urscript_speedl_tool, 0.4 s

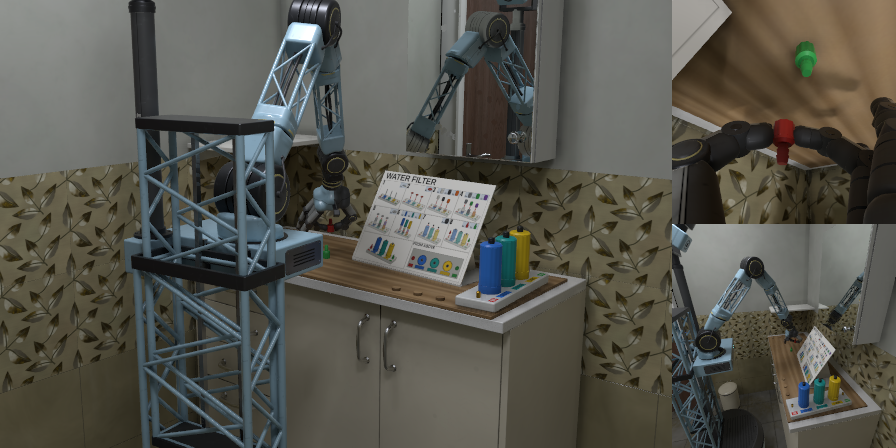R -19 540 2504, -3 88 47, -99 3 -12, 17, tips 0 -22 157, 30 101 174, 0 18 159, -30 95 176. Base. Camera 1493, 0 20 98, 100 0 0

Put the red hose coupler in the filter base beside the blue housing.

speedl(in_tool([0.158, -0.073, -0.089, 0.04, 0.02, 0.10]), a=5)
rq_move(252)
set_thumb([0.000, 0.000, 0.000])
set_index([0.000, 0.000, 0.000])
set_middle([0.000, 0.000, 0.000])
set_ring([0.000, 0.000, 0.000])
set_base([0.000, 0.000, 0.000])
